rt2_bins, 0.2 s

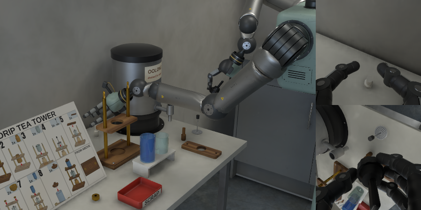R 423 -52 975, 44 24 -86, -81 -30 -50, 36, tips 0 -24 145, 23 20 146, 0 29 147, -23 16 145. L 837 245 876, 79 26 -56, 31 -95 0, 26, tips 0 23 145, 23 -102 130, 0 -21 147, -23 -102 130. Base. Camera -279 1543 1594, 49 -79 -37, -85 -53 1

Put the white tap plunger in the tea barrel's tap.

0 128 128 128 128 128 128 213 128 128 128 128 128 128 128 128 128 128 128 128 129 128 114 128 129 128 201 128 128 128 128 128 128 128 128 128 128 128 128 128 128 128
